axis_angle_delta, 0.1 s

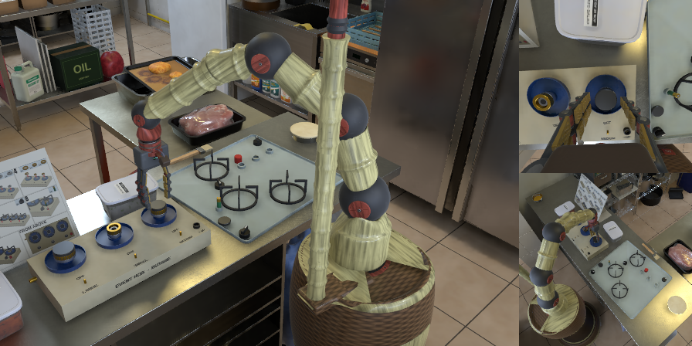R 537 367 1026, 0 0 -100, 13 -99 0, 62. Camera -733 832 1960, 70 -46 -54, -55 -84 1

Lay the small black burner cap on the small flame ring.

position: -0.5 -1.4 4.6; rotation: -0.01 0.01 -1.00 7.5; gripper: 5.6
